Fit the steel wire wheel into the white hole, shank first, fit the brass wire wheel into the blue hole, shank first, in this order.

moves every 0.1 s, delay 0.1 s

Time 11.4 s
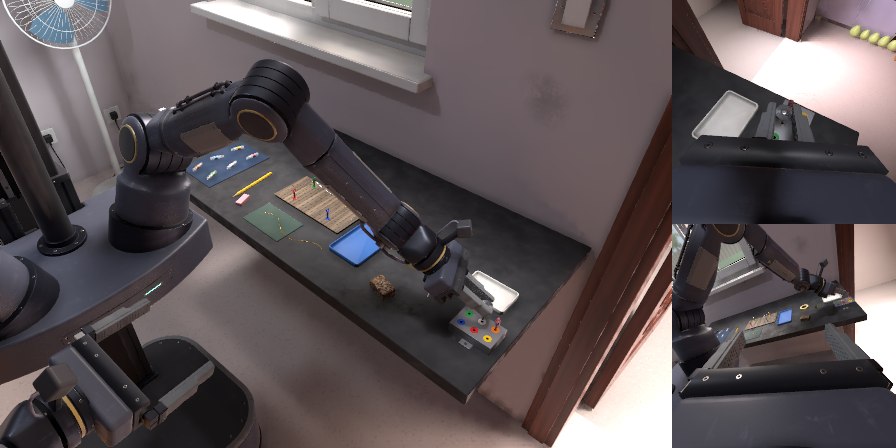C539 R451621348558515580575528440110e371553324 L571670400574561471464500407021e477573413

L499504501
L499504501
L499504501
L499503501
hold
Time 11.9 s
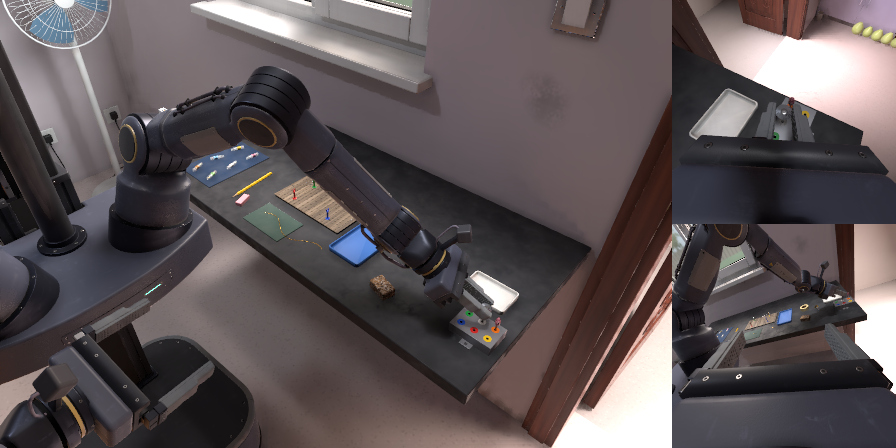C539 R451621348558515580575528440110e371553324 L571672399574561472464502407021e478576411

hold
hold
L499501500
L499504500
L500506500
L500505501
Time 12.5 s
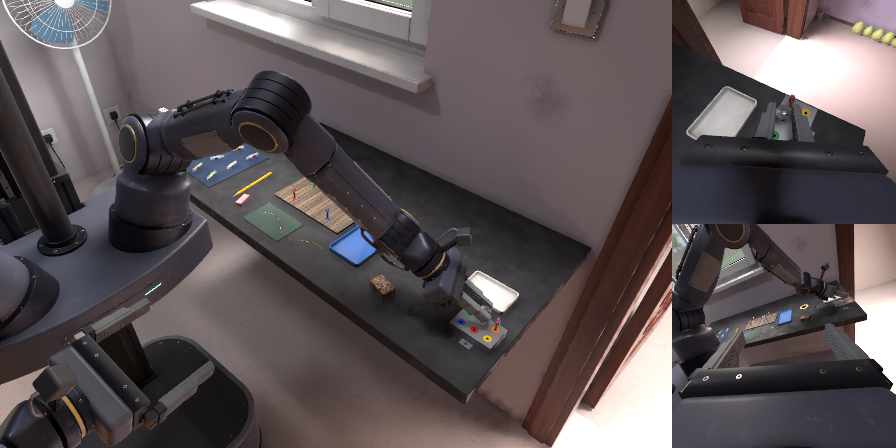C539 R451621348558515580575528440110e371553324 L571674399574561472464501407021e478577411

L499503501
hold
hold
L499500501500500500510
hold
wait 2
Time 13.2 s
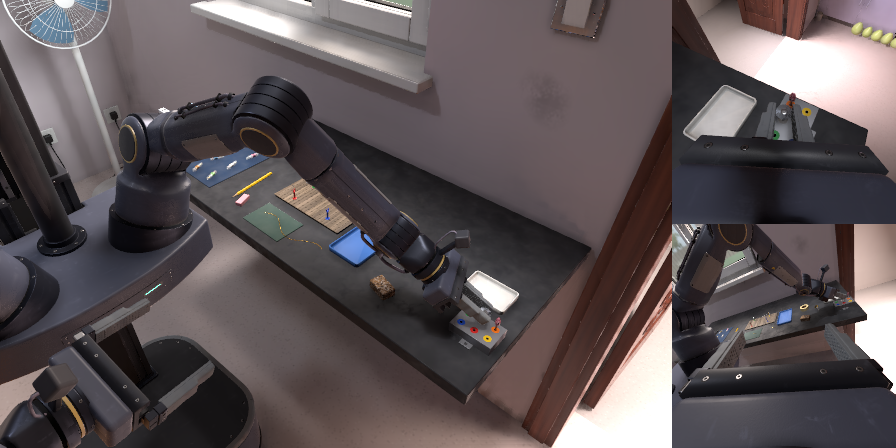C539 R451621348558515580575528440110e371553324 L571675399574560472464501407021e478578410

hold
hold
L498496500
L495491501
L492488503499498502500
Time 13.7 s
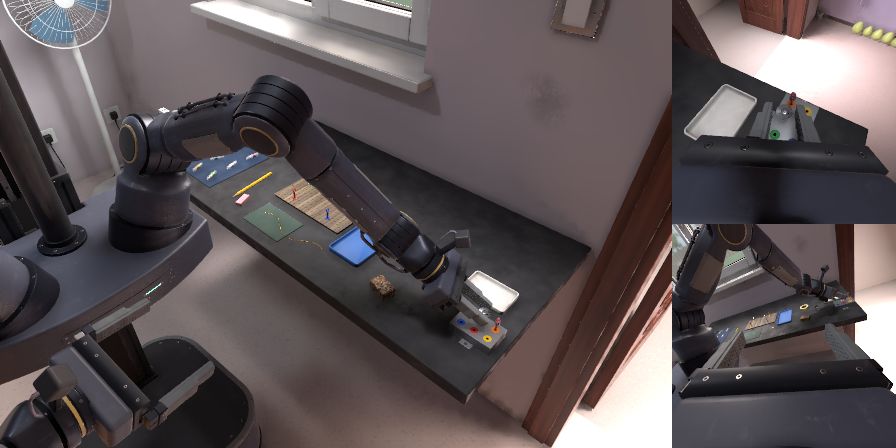C539 R451621348558515580575528440110e371553324 L570674400574561472464501407031e478577411

L490488505498495506500
L491490506497491510500e499479518
L492493508496489513500e503480525
L493496509495487514500e508483536
L494497511495487513500
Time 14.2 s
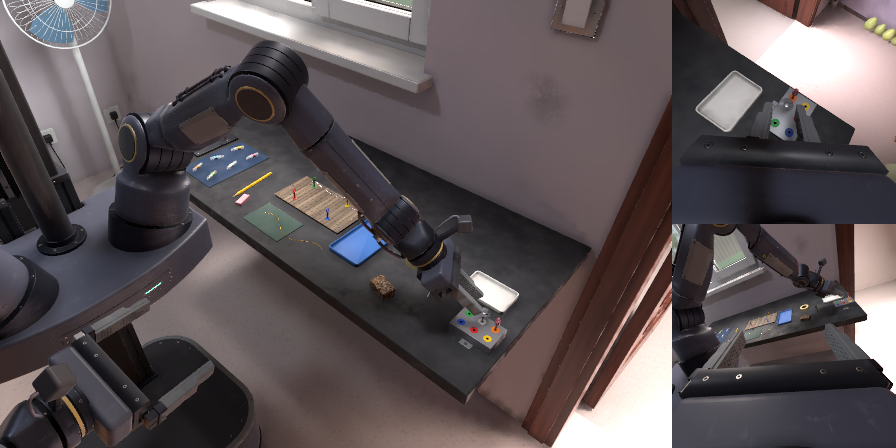C539 R451621348558515580575528440110e371553324 L566670403568570478477492403031e477568417

L493496512495487514500
L493495512495488514500
L493496513494488514500
L493498514494487514500
L492499515495487514500e508504534
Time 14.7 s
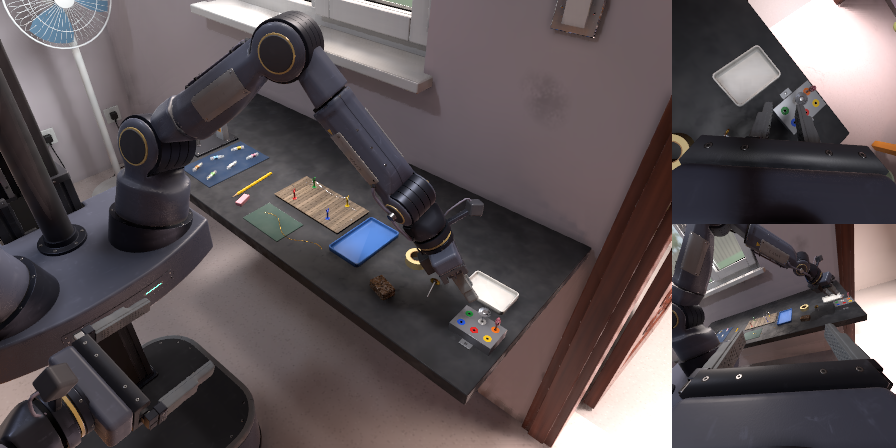C539 R451621348558515580575528440110e371553324 L564668409553584485503481402031e482563440

L492499515495488513500e508506532
L493498516495488513500e507508530
L493499516495487514500e507510527
L492500516495487514500e507511525
L492501516495488514500e506512523
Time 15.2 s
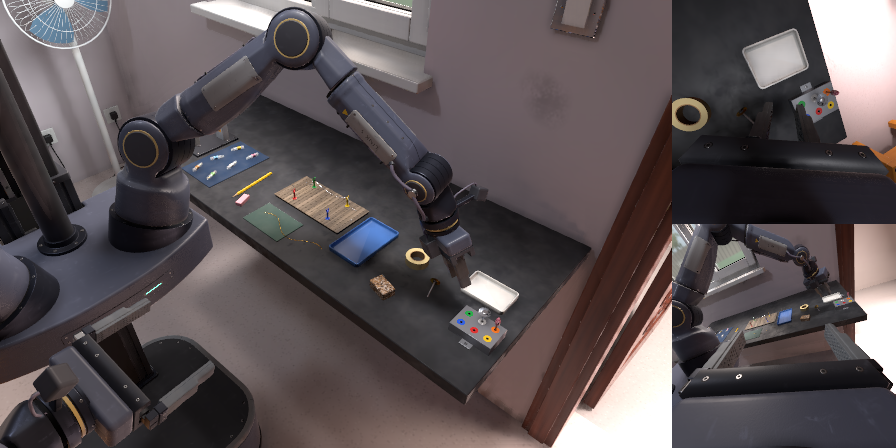C539 R451621348558515580575528440110e371553324 L560668417534593488531477408031e486566456

L492501516494488514500e506513521
L493501515494487514500e506515520
L493501513495487513500e507516518
L493502513495487514500e507518517
L493502512495488514500e507519515
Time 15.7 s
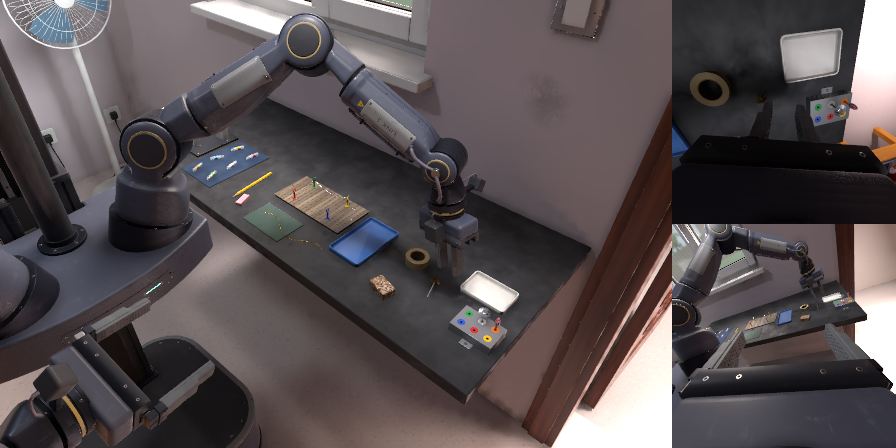C539 R451621348558515580575528440110e371553324 L557669425511598484558480421031e490574468

L493503511495488514500e507522515
L494504509495488513500e507522512
L494504508495487513500e507523511
L494504506495487514500e507525510
L494505505495487514500e507527509
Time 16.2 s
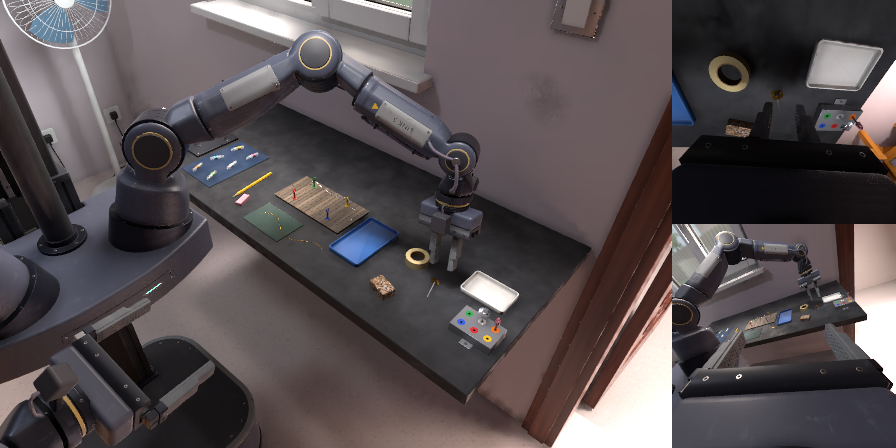C539 R451621348558515580575528440110e371553324 L554671429493597477576490436031e492582474

L495506502496489512500e506526506
L496505501497492509500
L497503500498495505500
hold
hold
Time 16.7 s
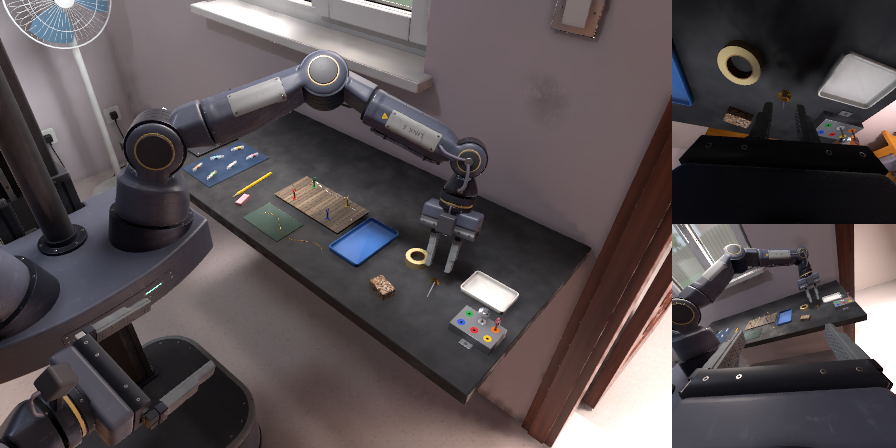C539 R451621348558515580575528440110e371553324 L553674430482593469586500449031e495593477

L499499500500500500500
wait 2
L498505498e502509502
L498511496e502515504
L497518496e503519504
L497518496e503519503
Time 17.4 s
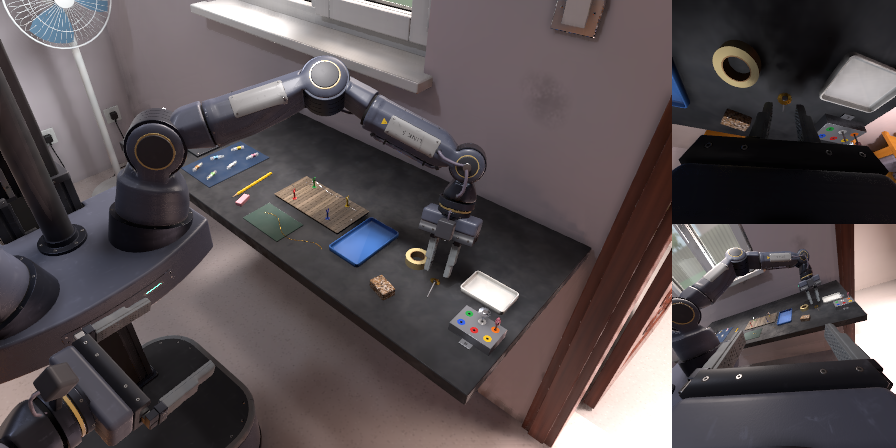C539 R451621348558515580575528440110e371553324 L552678429482593469586500449031e496598478

L497516496
L498511497
L498505498
hold
hold
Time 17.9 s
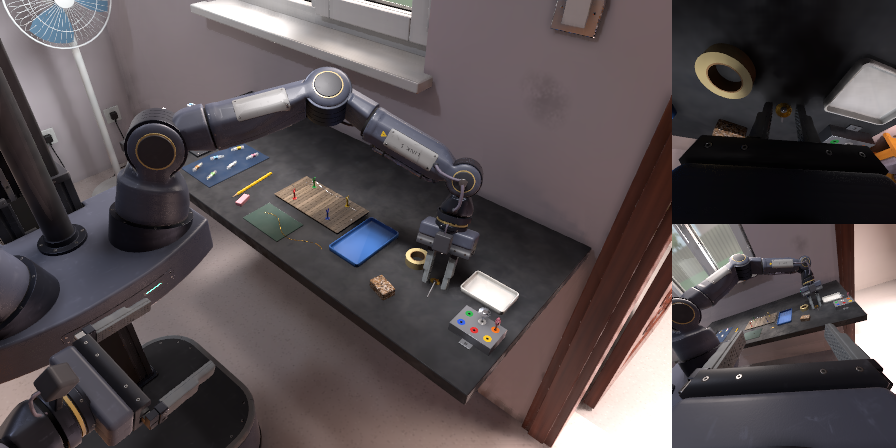C539 R451621348558515580575528440110e371553324 L552684428482593469586500449031e496602479

L499499500500500500481
L499499500
hold
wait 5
L499494500500501499500
L499490500501502497500
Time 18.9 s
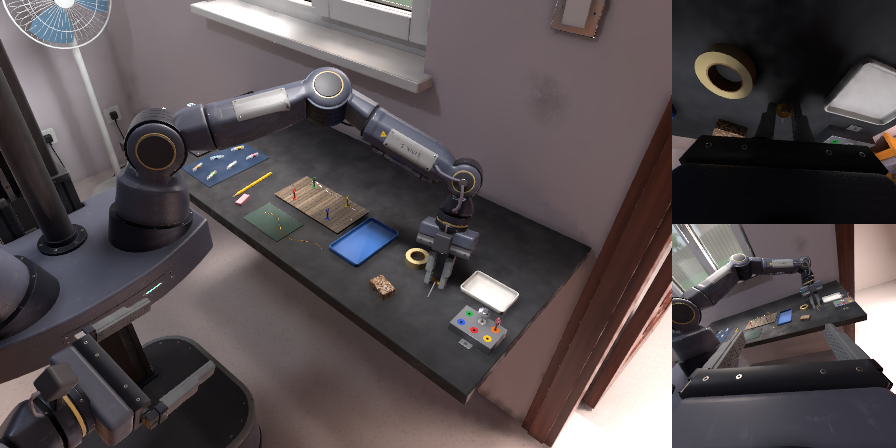C539 R451621348558515580575528440110e371553324 L552684428482593469586500449021e496602479

L500485500504506492500
L501483499506509487500
L502482496508511485500
L503483495508512485500
L503485492508512485500
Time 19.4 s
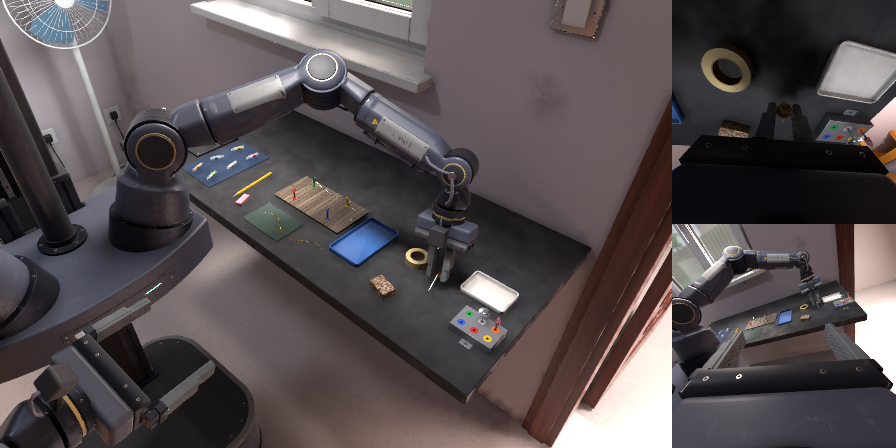C539 R451621348558515580575528440110e371553324 L553677427494597478579491439021e494592480

L503486491508511485500
L503487488508511485500
L503489488508511485500
L503490486507512484500
L503491485507512484500
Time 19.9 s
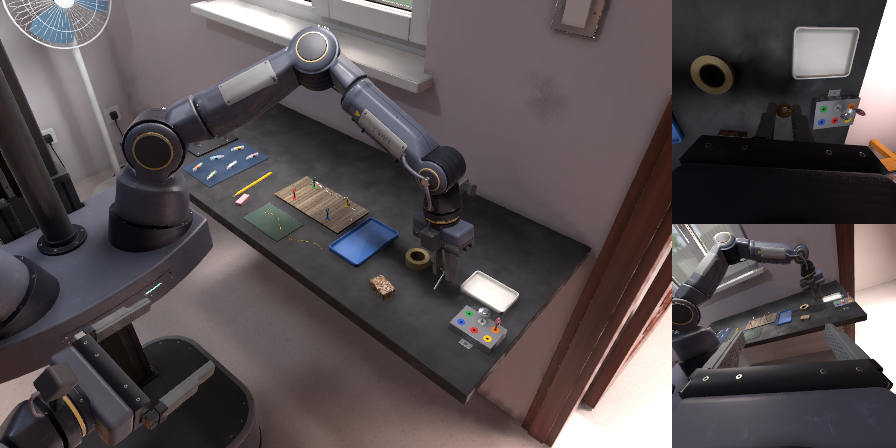C539 R451621348558515580575528440110e371553324 L555671422516598490561482423021e491581475

L503492484508512485500
L503493483508511485500
L504494484508511485500
L503495484507511485500
L503496484507511485500
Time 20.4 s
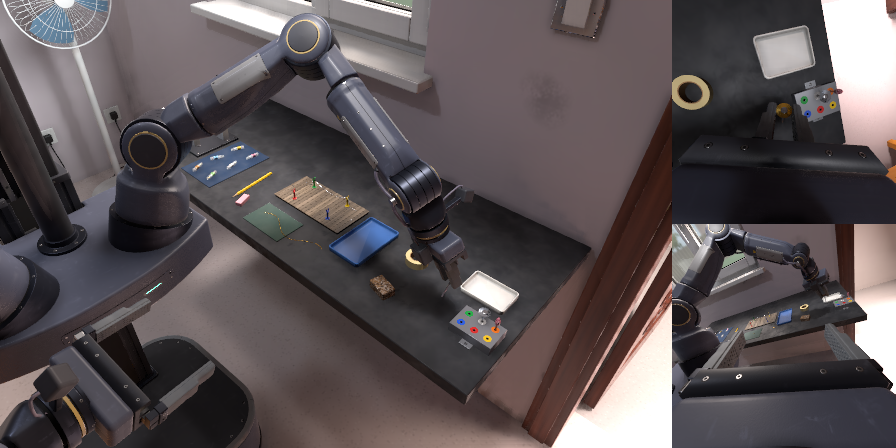C539 R451621348558515580575528440110e371553324 L557668413544590498535480409021e489572466

L503497483508512485500
L503498484508512485500
L503499485508512485500e503503485
L503500487508512484500e504506488
L502501488508511484500
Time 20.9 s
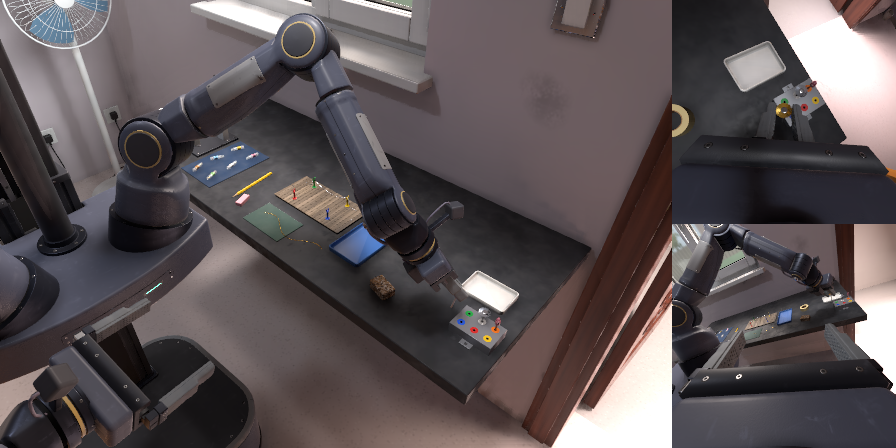C539 R451621348558515580575528440110e371553324 L559667406563577498513486402021e489571459

L502502489508511484500
L502502490507511485500
L502504493506510488500
L501505496504507491500
hold
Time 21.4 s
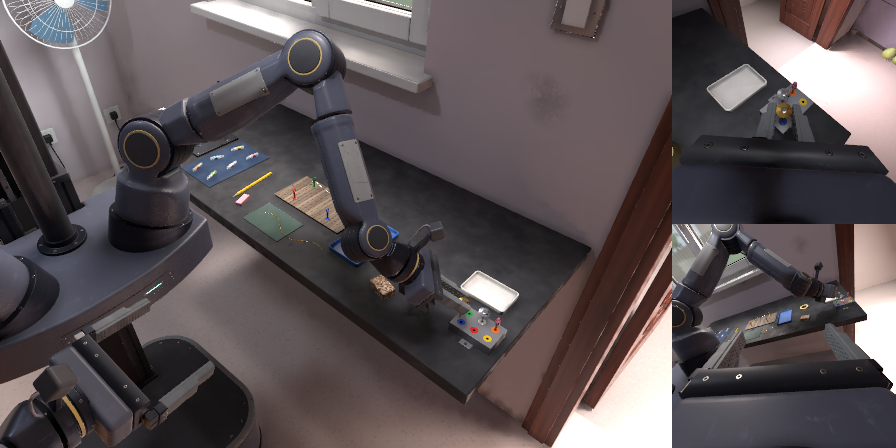C539 R451621348558515580575528440110e371553324 L560668400580559492492498400021e492576454

hold
hold
hold
L500500500
L501501500
L500503500
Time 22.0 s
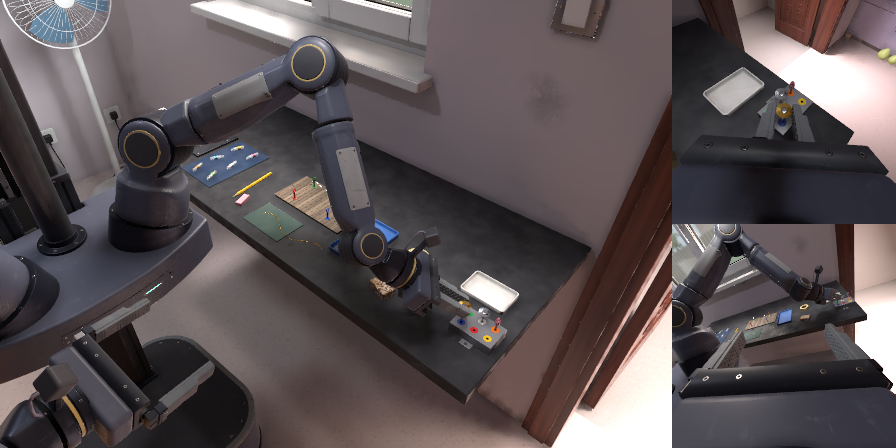C539 R451621348558515580575528440110e371553324 L560670400582556491489500401021e493578454

L499503500
L499504501
L499504501
L499503500
hold
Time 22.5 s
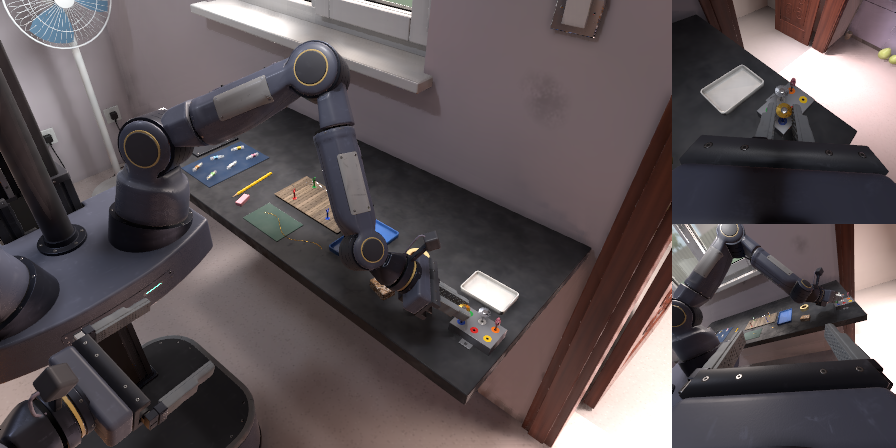C539 R451621348558515580575528440110e371553324 L561672400582556491489500401021e494580454

hold
L499501500
L499504500
L499506500
L499505500
hold
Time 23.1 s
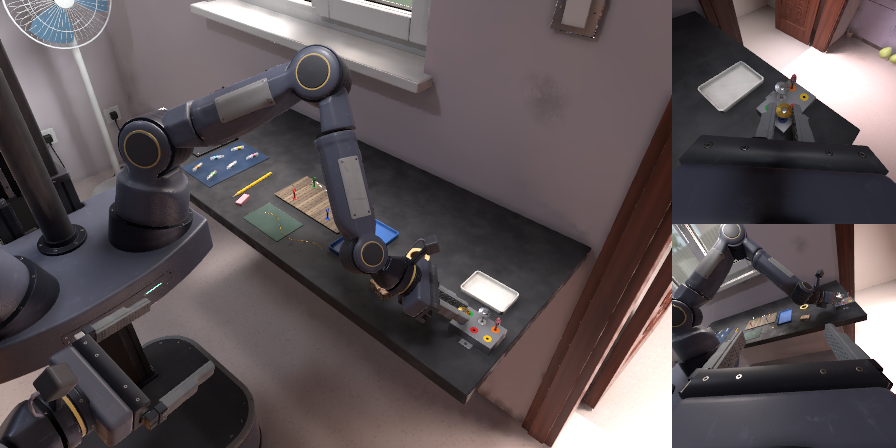C539 R451621348558515580575528440110e371553324 L561674400582556491489500401021e494581453

L499500500500501500500
hold
hold
L499500500500500500510
hold
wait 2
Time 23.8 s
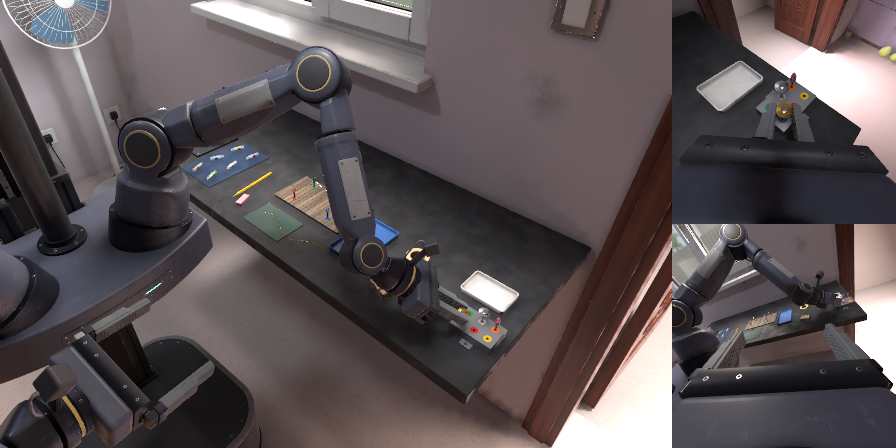C539 R451621348558515580575528440110e371553324 L561675400582556491488500401025e494582453

hold
hold
L499498501
L497495501
L493490501
L487482501
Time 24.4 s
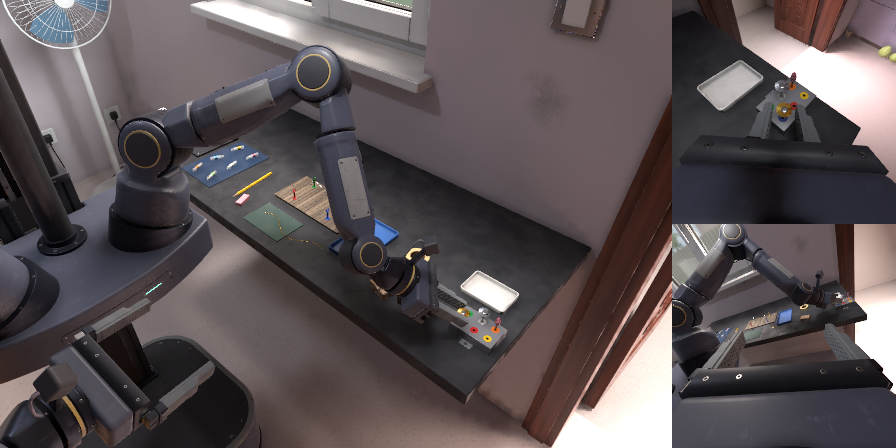C539 R451621348558515580575528440110e371553324 L560673400582556491488500401031e494580454

L482475502
L478469503
L476466503
L477467502
L479471502
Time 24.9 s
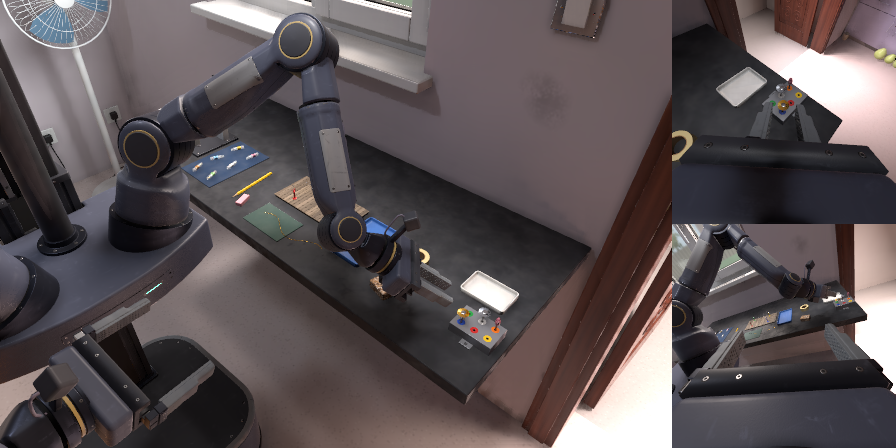C539 R451621348558515580575528440110e371553324 L550660401582556490488500401031e488570456

L485479502
L491486501
L496494501
hold
hold
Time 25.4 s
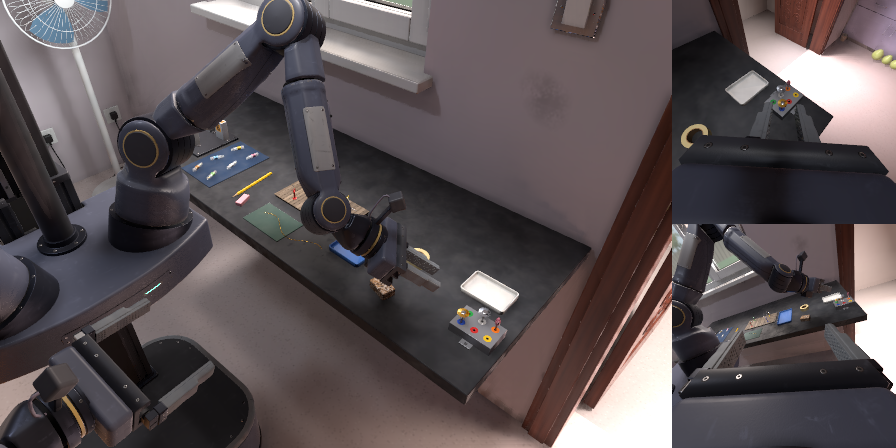C539 R451621348558515580575528440110e371553324 L545652402582556490488500401031e483561458

hold
hold
hold
L499499500
hold
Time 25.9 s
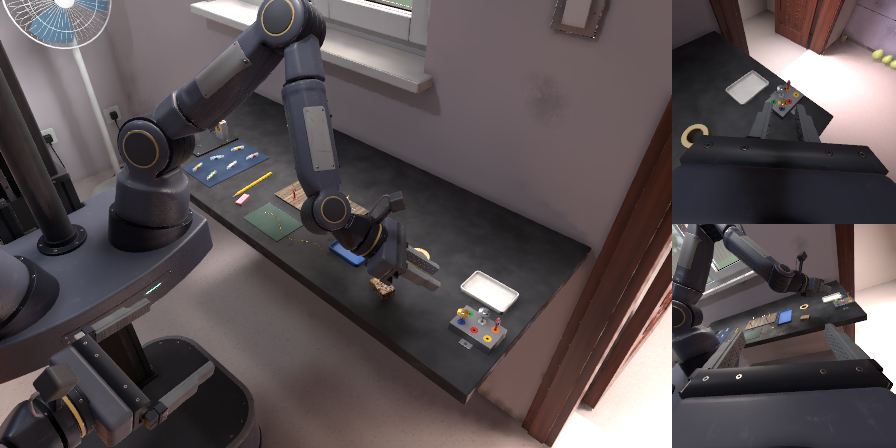C539 R451621348558515580575528440110e371553324 L545652402582556490488500401031e483561458

hold
hold
hold
hold
hold
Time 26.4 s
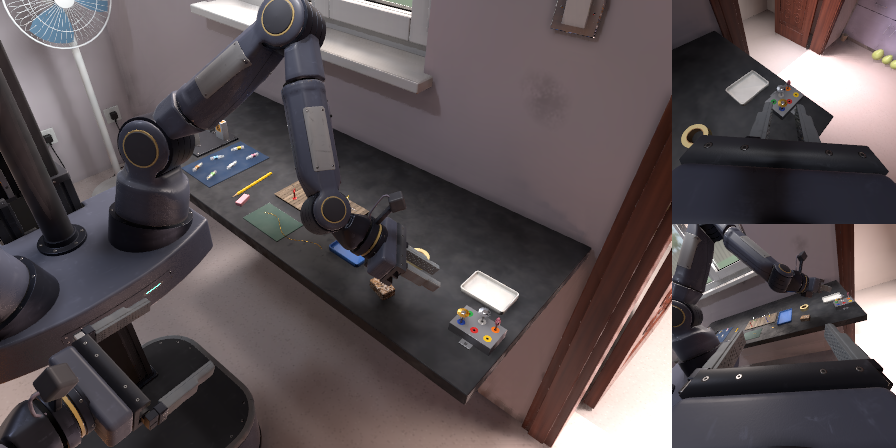C539 R451621348558515580575528440110e371553324 L545652402582556490488500401031e483561458

done
